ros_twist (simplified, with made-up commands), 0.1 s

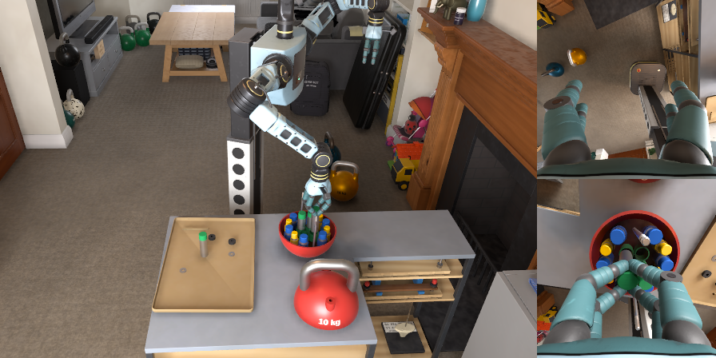R 307 -452 184, 0 0 -100, -84 -54 0, 0, tips 18 -4 129, 19 9 130, -19 7 130, -19 -5 129. L 367 271 506, 0 0 -100, 0 -100 0, 112, tips 19 66 131, 19 -66 131, -19 -66 131, -19 66 131. Base. Camera 504 -1710 1158, -24 80 -56, 96 30 2

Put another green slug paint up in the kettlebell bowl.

right_twist: {linear: {x: 0.000, y: 0.004, z: -0.015}, angular: {x: 0.00, y: 0.00, z: 0.00}}
right_gripper: {position: 0.000}
right_thumb: {thumb_x: 0.000, thumb_y: 0.000, thumb_z: 0.000}
right_index: {index_x: 0.000, index_y: 0.000, index_z: 0.000}
right_middle: {middle_x: 0.000, middle_y: 0.000, middle_z: 0.000}
right_ring: {ring_x: 0.000, ring_y: 0.000, ring_z: 0.000}
left_twist: {linear: {x: 0.000, y: 0.000, z: 0.000}, angular: {x: 0.00, y: 0.00, z: 0.00}}
left_gripper: {position: 0.112}
left_thumb: {thumb_x: 0.000, thumb_y: 0.000, thumb_z: 0.000}
left_index: {index_x: 0.000, index_y: 0.000, index_z: 0.000}
left_middle: {middle_x: 0.000, middle_y: 0.000, middle_z: 0.000}
left_ring: {ring_x: 0.000, ring_y: 0.000, ring_z: 0.000}
cmd_vel: {linear: {x: 0.000, y: 0.000}, angular: {z: 0.00}}
